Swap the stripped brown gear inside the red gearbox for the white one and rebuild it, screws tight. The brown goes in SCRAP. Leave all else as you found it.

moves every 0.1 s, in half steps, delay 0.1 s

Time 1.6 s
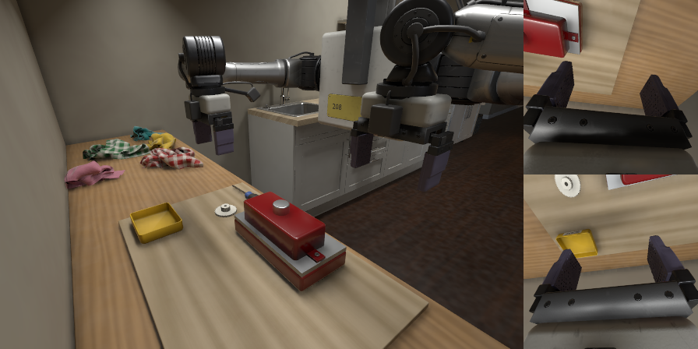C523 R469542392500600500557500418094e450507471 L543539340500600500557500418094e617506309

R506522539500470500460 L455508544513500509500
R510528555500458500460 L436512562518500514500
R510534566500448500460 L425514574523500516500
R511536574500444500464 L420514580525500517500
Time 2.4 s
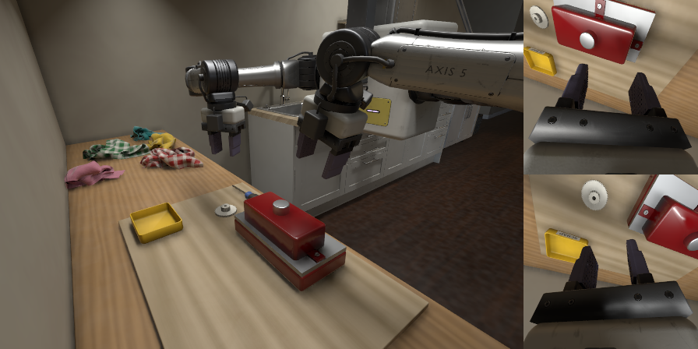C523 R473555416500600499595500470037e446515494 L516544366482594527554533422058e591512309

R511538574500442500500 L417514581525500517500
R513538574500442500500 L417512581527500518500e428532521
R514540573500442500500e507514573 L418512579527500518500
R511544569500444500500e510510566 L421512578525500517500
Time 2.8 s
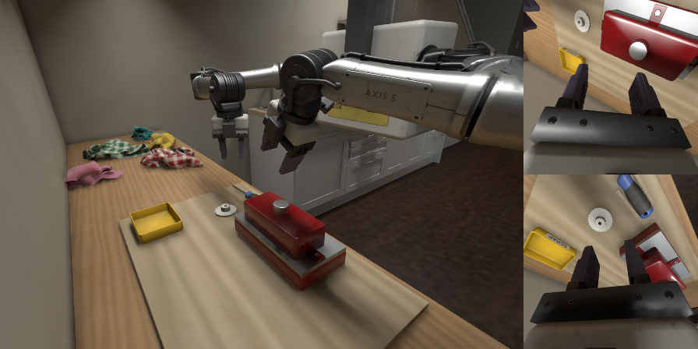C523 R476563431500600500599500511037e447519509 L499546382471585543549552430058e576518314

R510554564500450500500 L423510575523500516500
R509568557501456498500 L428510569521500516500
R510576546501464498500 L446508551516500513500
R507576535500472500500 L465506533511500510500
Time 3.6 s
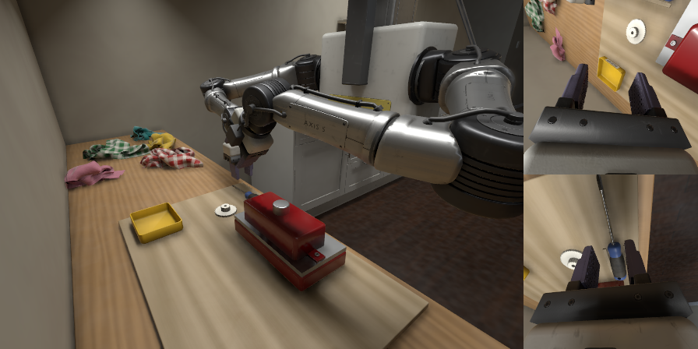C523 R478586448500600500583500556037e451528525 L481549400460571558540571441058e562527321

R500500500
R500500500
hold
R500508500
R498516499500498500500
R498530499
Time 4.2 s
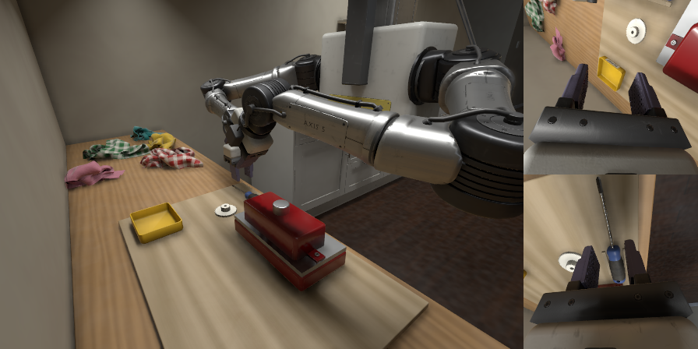C523 R478588448500600500583500556037e451529525 L481549400460571558540571441058e562528321

R496540498500498500500
R498544499
R498542499500498500500
R499536497
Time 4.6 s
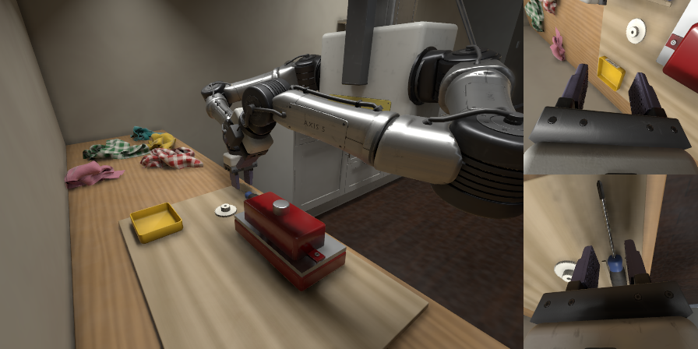C523 R478595448500600500582500557037e452533524 L481549400460571558540570441058e562528321

R500530500
R500520500
R500512500
R500506500
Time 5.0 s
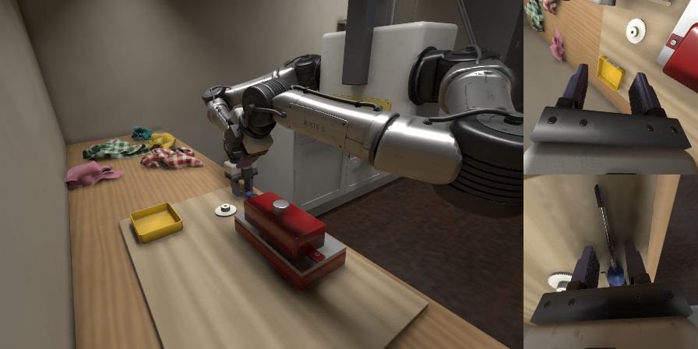C523 R478601448500600500582500557037e452536523 L481549400460571558540570441058e562528321

hold
hold
R500498500500500500462
hold
hold
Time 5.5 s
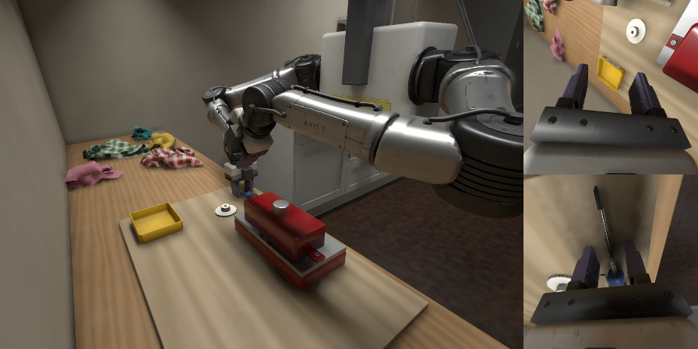C523 R478601448500600500582500558037e452536523 L481549400460571558540571441058e562528321

hold
hold
hold
hold
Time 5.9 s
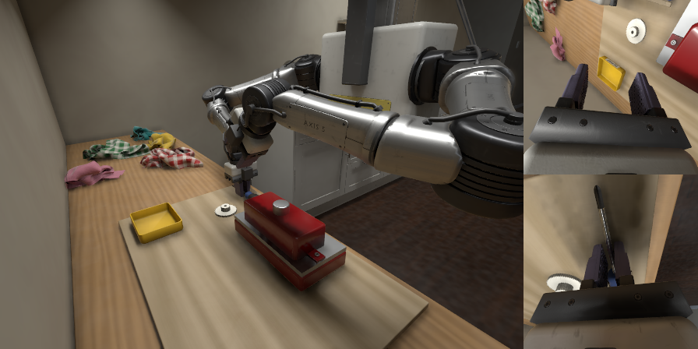C523 R478601448500600500582500558006e452536523 L481549400460571558540571441058e562528321

hold
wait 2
R500494500
R500486500
R497474496498500499500e496482503
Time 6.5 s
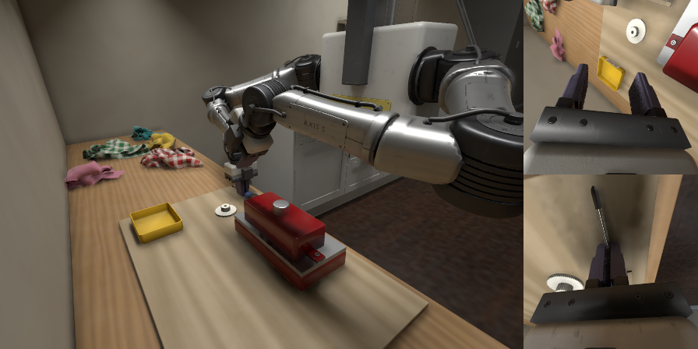C523 R478601448500600500582500558005e452535523 L481549400460571558540570441058e562528321

R496468491495500497500e496480507
R490466481487500491500e500482513
R483468471478500486500e503486520
R477468461472500481500e504486522
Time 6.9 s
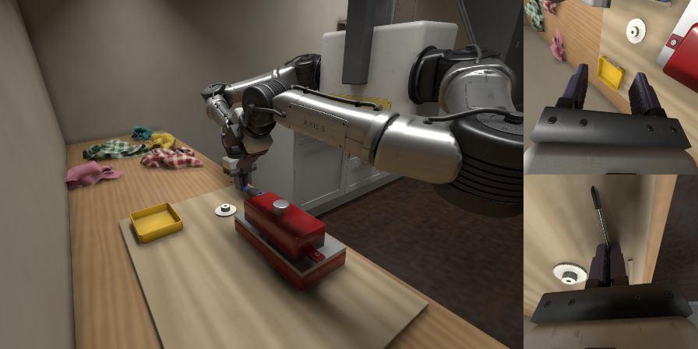C523 R476594445504600494582500558005e452532526 L481549400460571558540570441058e562527321

R476472456468500479500
R475472453466500478500
R475472453466502478500
R476472456467502476500
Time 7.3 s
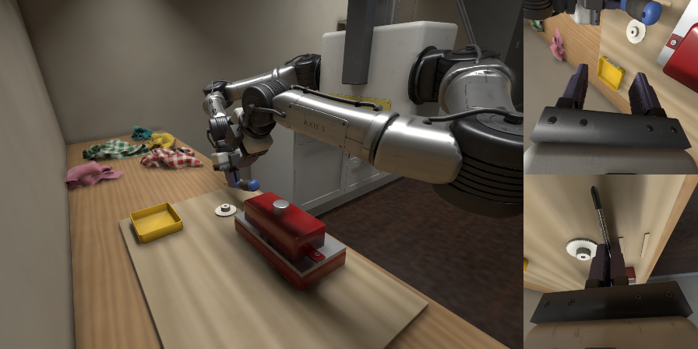C523 R472588436519594472582500558005e453531529 L481549400460571558540571441058e562527321

R476472456467500476500
R476472456468500479500
R478474459472500481500
R483480468478500486500
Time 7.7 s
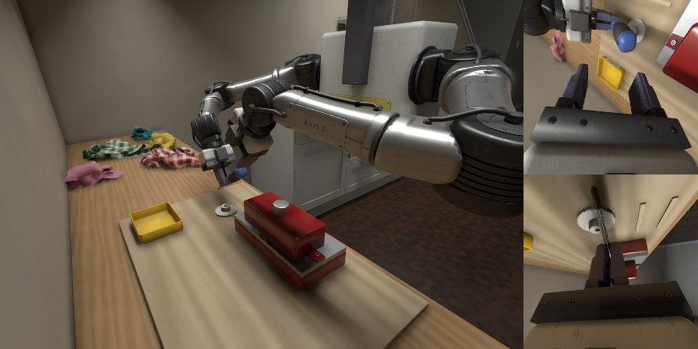C523 R467583427533582453582500557005e454533530 L481549400460571558540571441058e562527321

R488486480485502490500
hold
R499498497496500498500
hold
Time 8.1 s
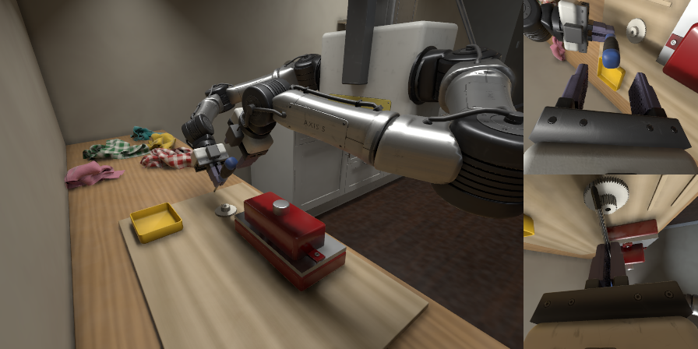C523 R465580424538575445583500556005e454534529 L481549400460571558540570441058e562527321

hold
L496508507
L490518515
L483532525
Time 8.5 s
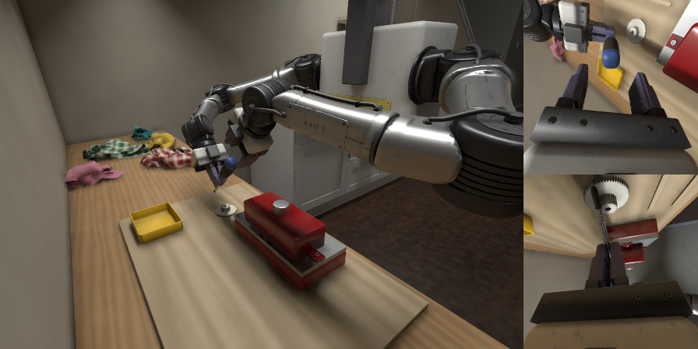C523 R465580423538574445582500557005e454534529 L481550401460571558540570441058e560528322

L476540533
L474544536
L474544536
L478542534
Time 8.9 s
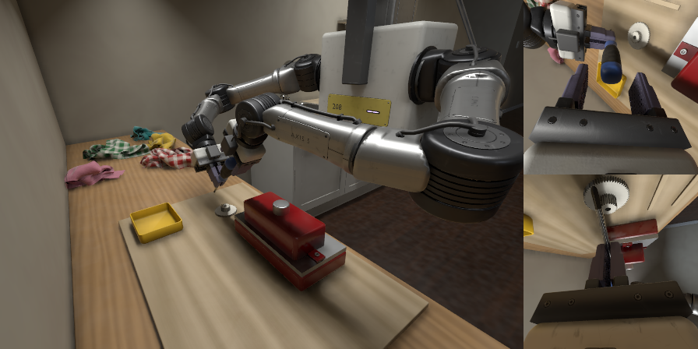C523 R465580423538575445582500557005e454534529 L476558407460571558540570441058e555533327

L479538532e477518522
L484528523e482510518
L490518515
L496508507
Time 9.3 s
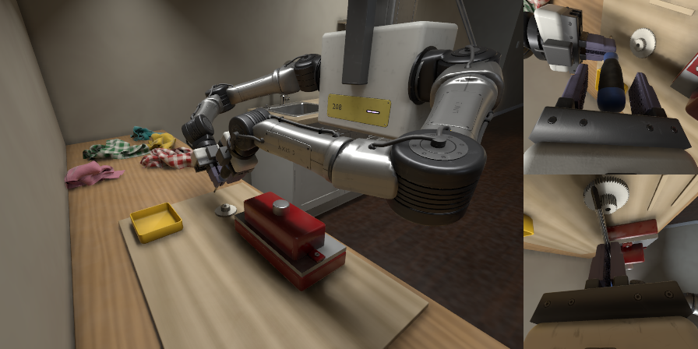C523 R465580423538575445582500557005e454534529 L472565413460571558540571441058e550536331

R500500500
hold
L498500499500498500460
L498500499500498500460
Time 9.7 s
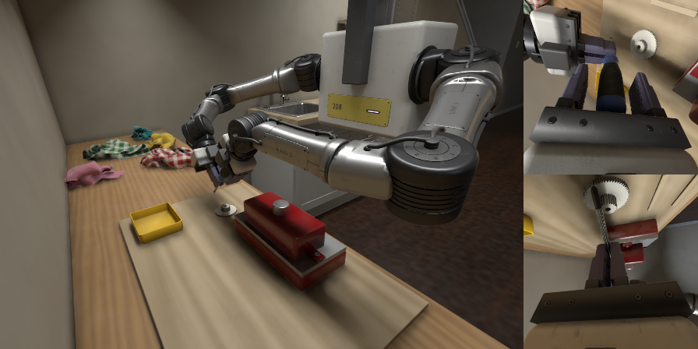C523 R465580423538574445582500557005e454534529 L472566413460571558540570442058e550536331

L500500500500500500460
hold
L500500500500500500460
L500500500500500500461
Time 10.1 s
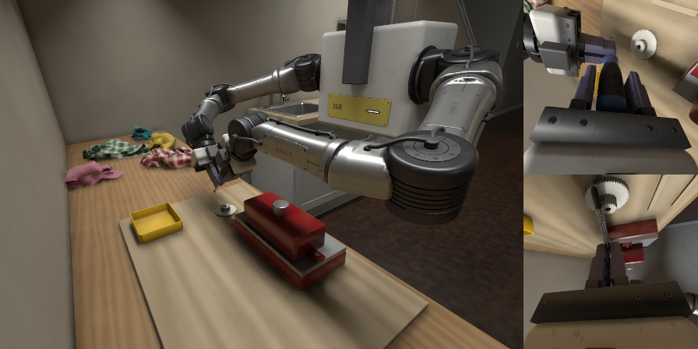C523 R465580423538574445582500557005e454534529 L472566413460571558540570442030e550536331

hold
hold
hold
hold
R500500500500500500529
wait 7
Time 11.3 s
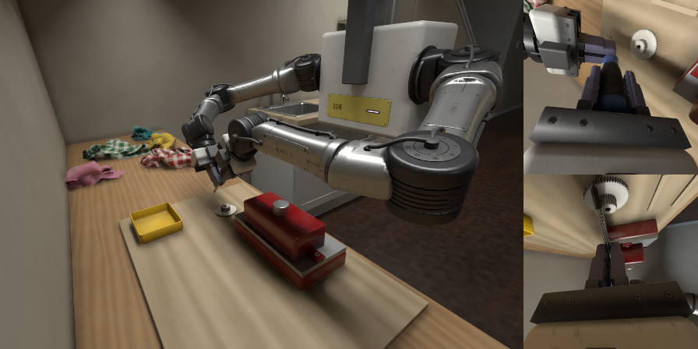C523 R465580423538574445582500557008e454534529 L472566414460571558540570442029e550537331

hold
hold
hold
hold
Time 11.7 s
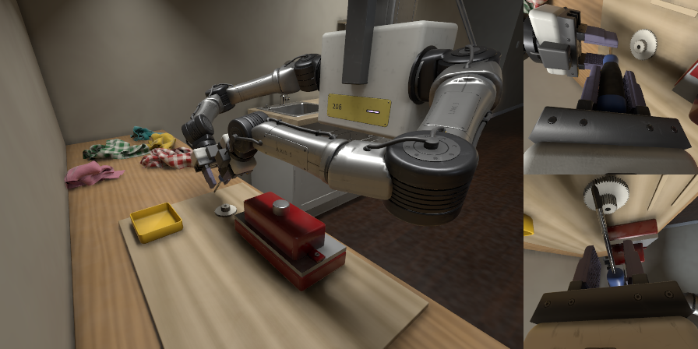C523 R465580423538574445582500557034e454534529 L472566414460571558540570441029e550537331

R496496503
R493486510
R484472521
R478456534
R472444542 L500498500498506504500
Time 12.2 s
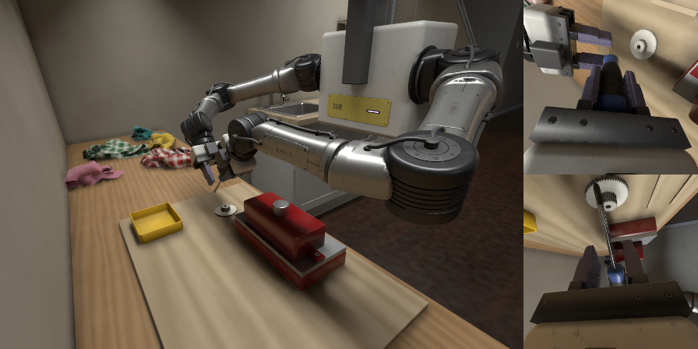C523 R463577426538574445582500557034e455531533 L472566413460571558540570441029e550536331

R471440543 L500494500490516511500
R475448539 L501488498475532521500
R482462527e506472523 L504482497463552532500
R490478515e502480513 L505478498454570541500
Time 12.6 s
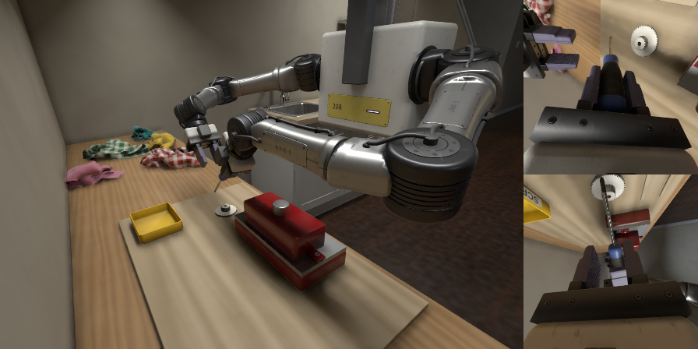C523 R457565435538575445582500557034e457525540 L472564413461573556523566429029e549533331

Re502496505 L505476498448580543500
R499498502 L504474500447584545500
L504476500448588543500
L504478500450590539500e477450513
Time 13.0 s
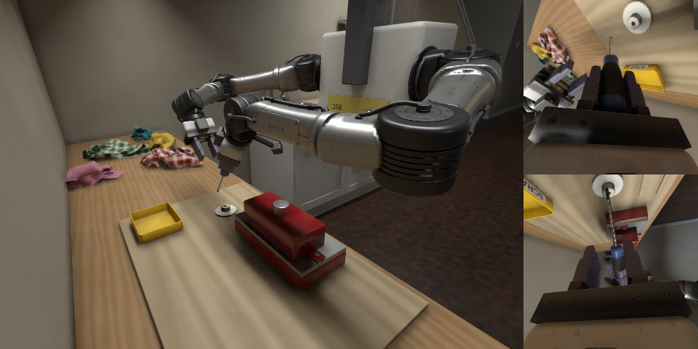C523 R456563436538574445582500557034e457525541 L473559413467581548460534415029e544523333

L504478502451594538500e480452512
L504478500455596535500e482456513
L504480500457596531500e479460518
L504480502457598530500
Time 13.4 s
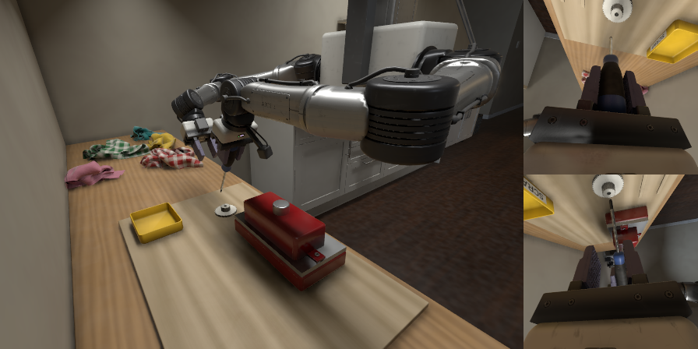C523 R456564436538574445582500557034e457525541 L474555413474589538411493455029e540514336

R500500500 L501480503458600528500
L503482504461602523500
L504482502465602520500
L504482502466604518500e481472524
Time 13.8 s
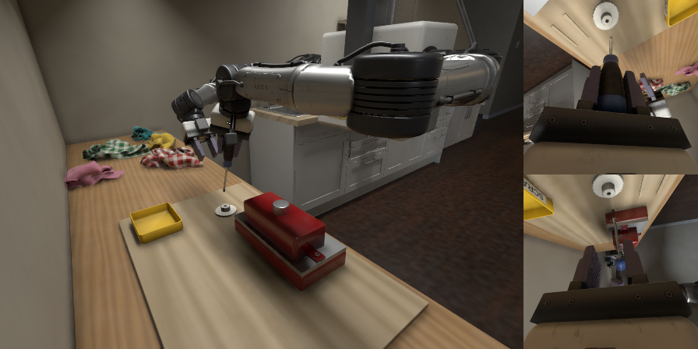C523 R456564436538574445582500557034e457525541 L474551414482594528408474528029e536508340

L502484501467606516500e484468521
L501484503468608513500e483472525
L503486504473606508500e483480525
L503486504475608505500e482484527
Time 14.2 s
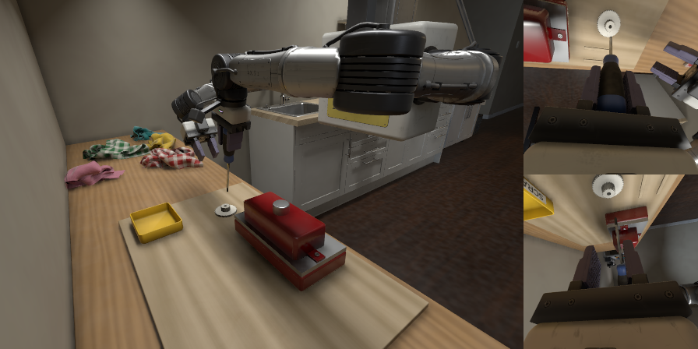C523 R456564436538574445582500557034e457525541 L475548414489598517456480588029e533503345

L503488504476608503500e481484528
L503490504478606500500e481490528
L503490504481602497500e484488526
L501492503486584497500e485490524
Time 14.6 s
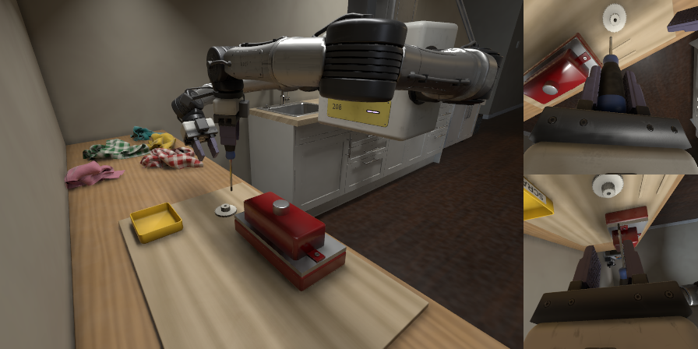C523 R456564436538574445582500557034e457525541 L476546415496600506529495596029e529500350

L499494502490562497500e493492514
L499496502495536497500
L500498500496516498500
hold
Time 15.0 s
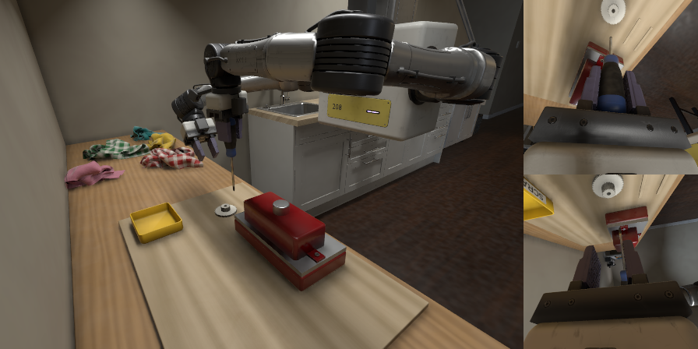C523 R456564436538574445582500557034e457525541 L475545415500600500563500578029e528499352

hold
hold
L507500490
L517500480
L533502463
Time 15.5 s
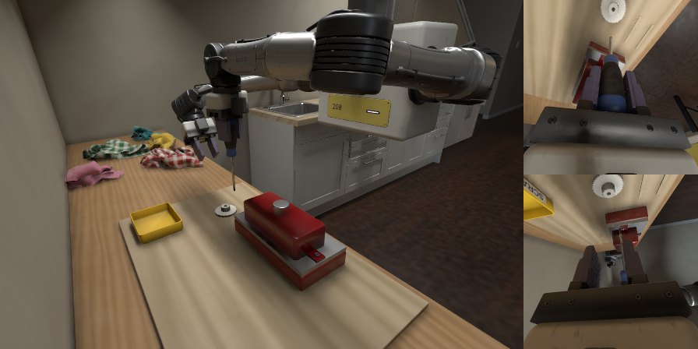C523 R456564436538575445582500557034e457525541 L476545414500600500564500577029e529499350

L546502452
L550504447
L548506451
L535508464501500498500
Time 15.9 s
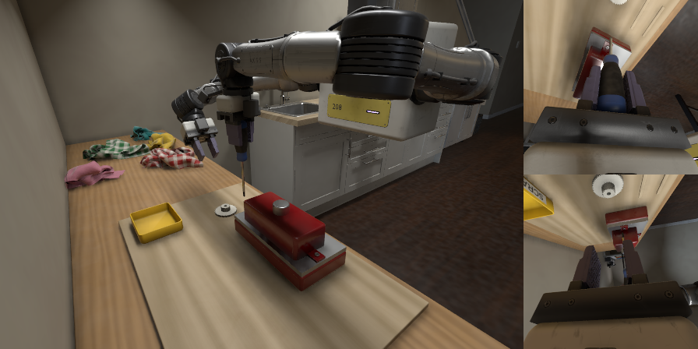C523 R456564436538574445582500557034e457525541 L486545405500600500563500577029e537500339

L520508479e521500477
L508506493
hold
hold
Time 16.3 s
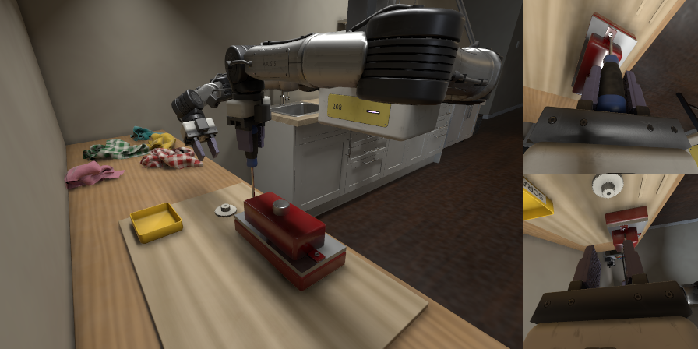C523 R456564436538574445582500557034e457525541 L489547401500600500563500577029e540500337

L500498500
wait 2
L500504500
L500508500
L500512500
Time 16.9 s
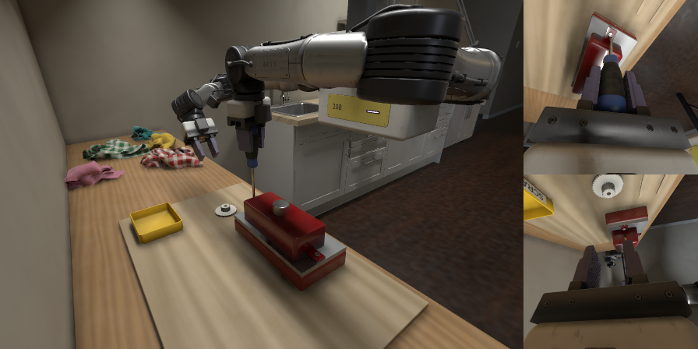C523 R456564436538574445582500557034e457525541 L490548401500600500563500577029e540501337

L500512500
L500512500
L500512500
L500510500
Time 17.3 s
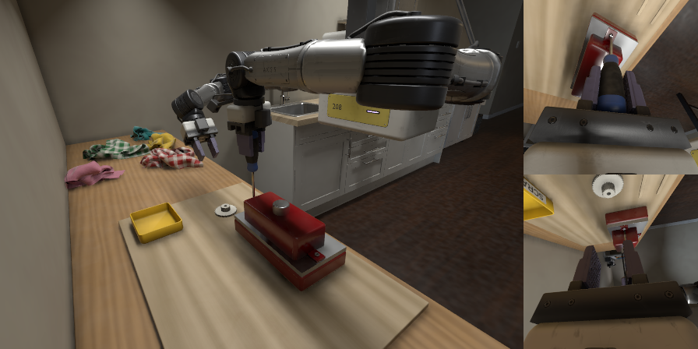C523 R456564436538574445582500557034e457525541 L489550401500600500563500577029e540502337

L500508500
L500508500
hold
hold
L502506501499450502500
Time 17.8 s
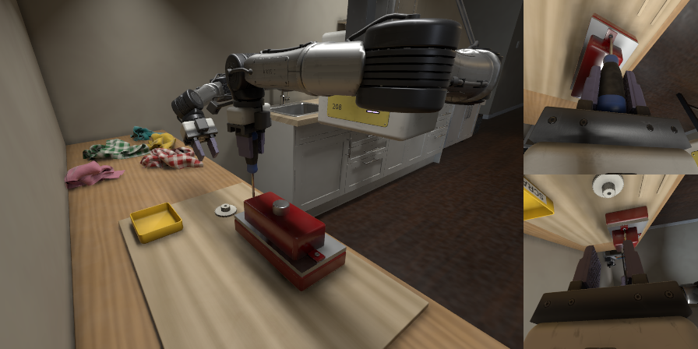C523 R456564436538574445582500557034e457525541 L489550401500600500563499577029e540503337

L502504501500402500500e499494502
L500504500500376500500
L500504500500374500500e498490504
L499504502500374500500
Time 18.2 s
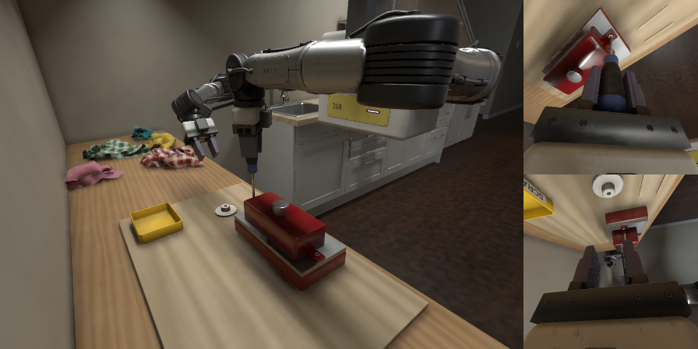C523 R456564436538574445582500557034e457525541 L489550401500600501504499600029e540501337

L501504503500374500500e502486501
L499504502500374500500
L499502502500374500500
L500502500500374500500e498490504
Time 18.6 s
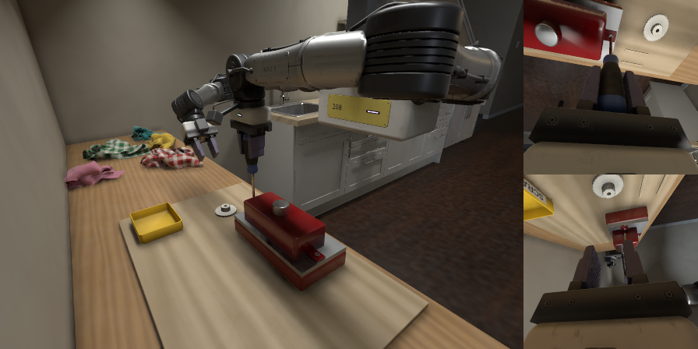C523 R456564436538574445582500557034e457525541 L489551401500600501425500566029e540499337

L500502500500376500500
L500502500500376500500e501484503
L498502499500374500500
L498502499500374500500
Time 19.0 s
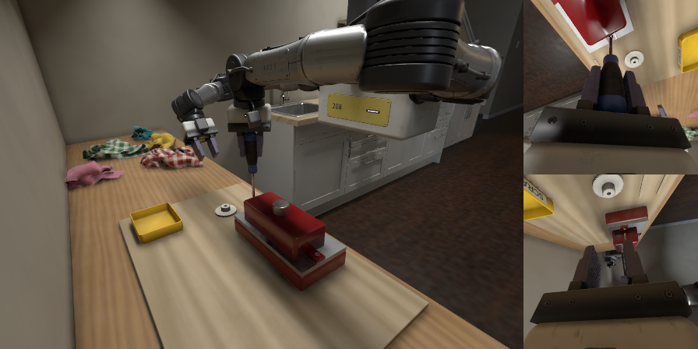C523 R456564436538574445582500557034e457525541 L489551401500600501401500484029e540496337

L498502499500376500500e500484504
L498502499498376499500
L500502500500374500500
L501502498500374500500e501486503
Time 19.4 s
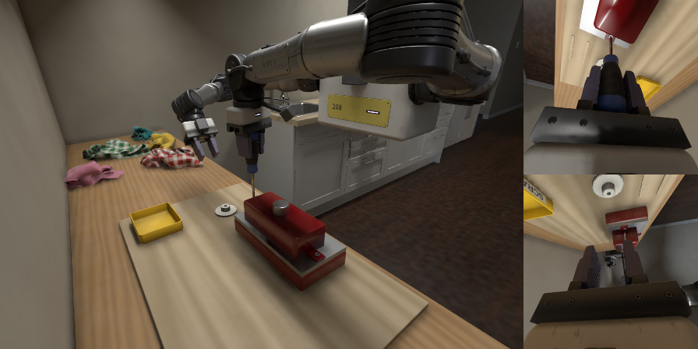C523 R456564436538574445582500557034e457525541 L489551401500600500450500414029e540493338

L501502498500374500500
L500502500500376500500e502478505
L500502500500376500500
L500502500500376500500
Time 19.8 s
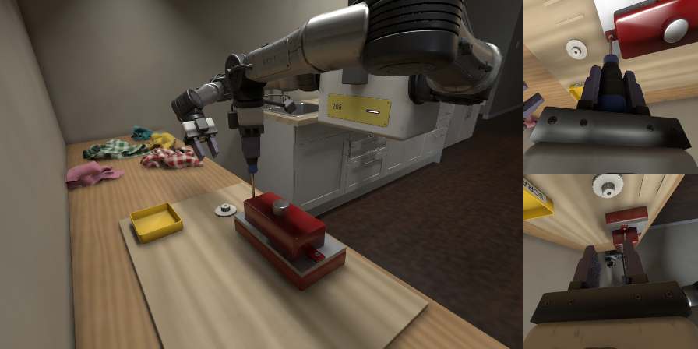C523 R456564436538574445582500557034e457525541 L489551401500600500535500406029e540489339

L501500498500382500500e502480505
L500494500500424500500
L500486500500476500500
L500484500500544500500
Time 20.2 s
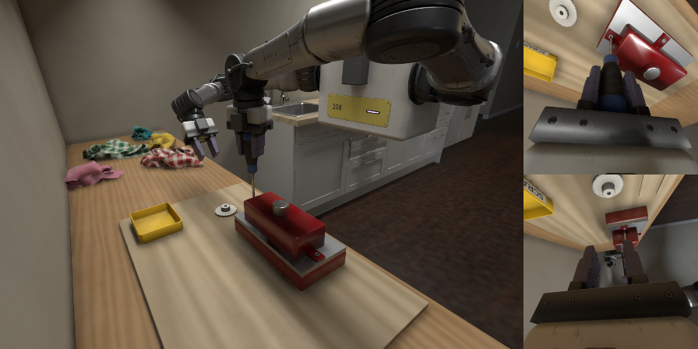C523 R456564436538574445582500557034e457525541 L489550401500600500585500447029e541486340

L500490500500594500500
L500498500500620500500e497518496
L499500502500624500500
L499500502500624500500
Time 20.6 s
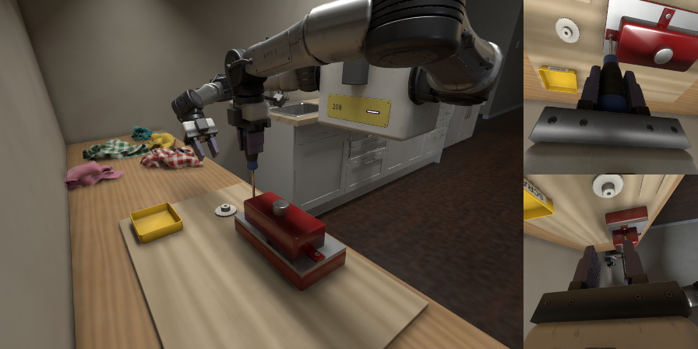C523 R456564436538574445582500557034e457525541 L489548401500600500536500407029e541489339

L499500502500624500500e497518496
L500500500499624502500
L500500500499624502500
L500500500500624500500e500514496
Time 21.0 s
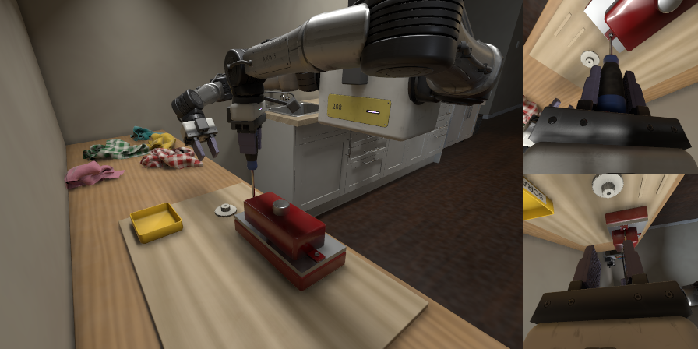C523 R456564436538574445582500557034e457525541 L489548401500600500451500413029e540494338

L502500501500624500500
L502500501500624500500
L502500501500626500500e499514497
L500498500500626500500
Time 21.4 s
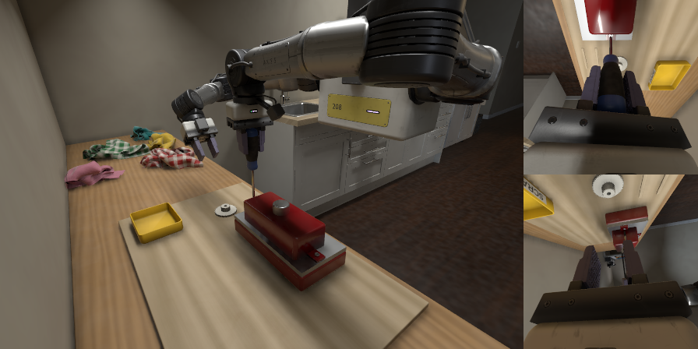C523 R456564436538574445582500557034e457525541 L489549401500600500402500481029e540497337

L500498500499626502500
L501500498499624502500e502512496
L501500498500624500500
L500500500500626500500
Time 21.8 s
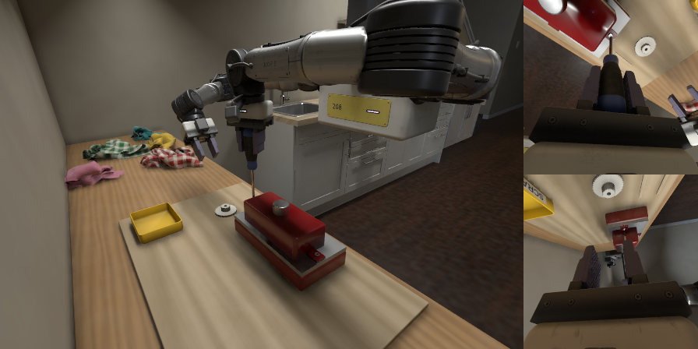C523 R456564436538574445582500557034e457525541 L489548401500600500423500564029e540499337

L500500500500626500500e498512499
L500500500500624500500
L501500498500624500500
L501502498500626500500e501506498
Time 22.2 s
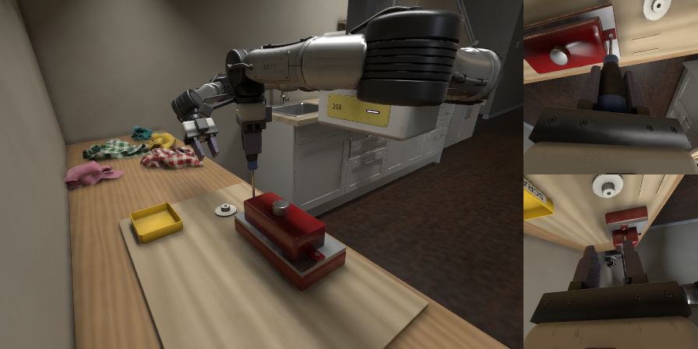C523 R456564436538574445582500557034e457525541 L489548401500600500501500600029e540502336

L500506500500618500500
L498510499500576500500
L500514500500530500500
L500510500
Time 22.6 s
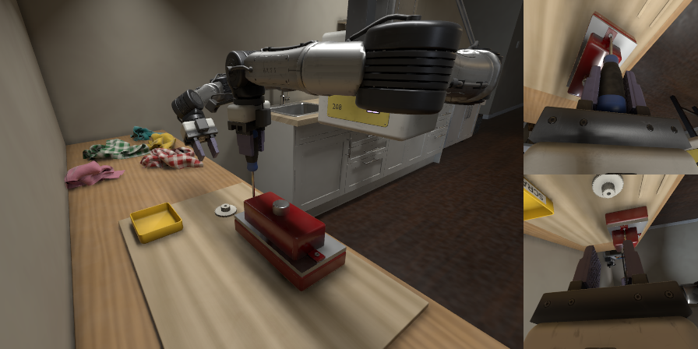C523 R456564436538574445582500557034e457525541 L489550401500600500563500578029e540504336

hold
L500502500500500500500
hold
L500502500500492500500
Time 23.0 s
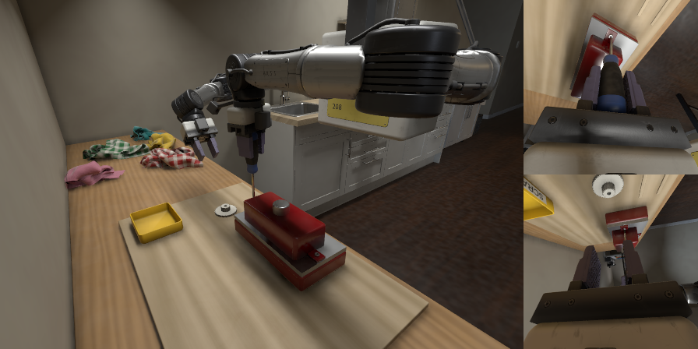C523 R456564436538574445582500557034e457525541 L489551401500600500563500577029e540504336

L500504500500450500500
L500504500500406500500
L502504501500380500500e499494502
L502504501500374500500
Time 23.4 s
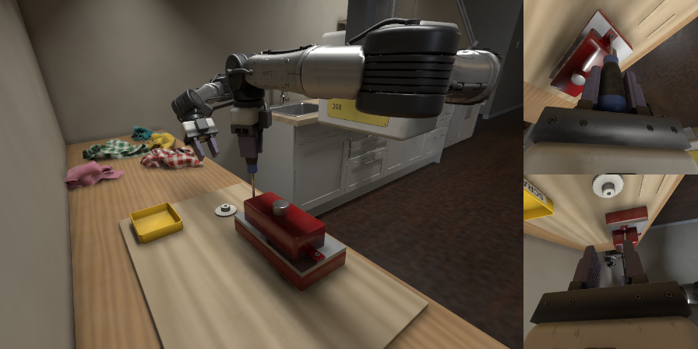C523 R456564436538574445582500557034e457525541 L489551401500600501515499599029e540503336

L501504503500372500500e498490504
L499504502500372500500
L499504502500374500500
L500504500500374500500e498490504
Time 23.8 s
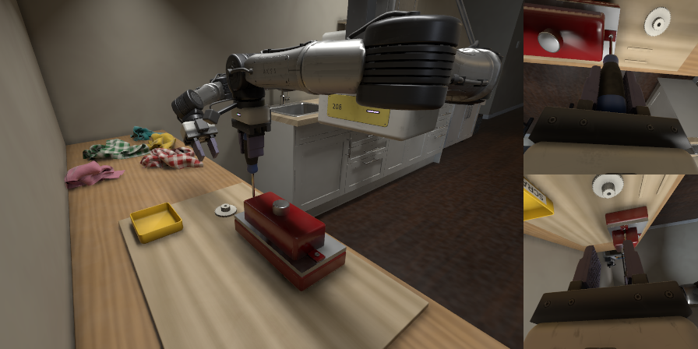C523 R456564436538574445582500557034e457525541 L489551401500600501433500574029e540502337

L500504500500372500500
L500504500500372500500
L499504502498374499500e497490505
L499504502498374499500
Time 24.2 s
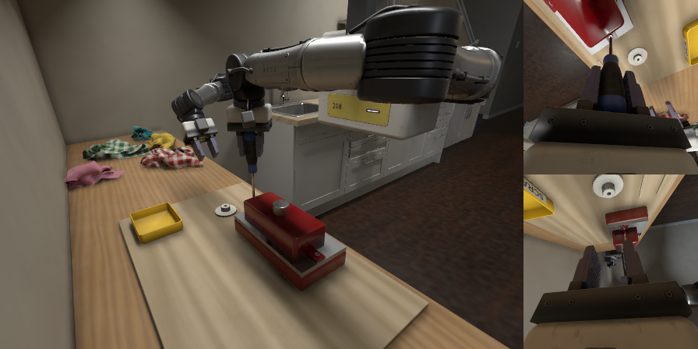C523 R456564436538574445582500557034e457525541 L489550401500600501400500495029e540500337

L498504499500374500500e501484503
L499504497500372500500
L501504498500372500500
L500504500500372500500e501486503
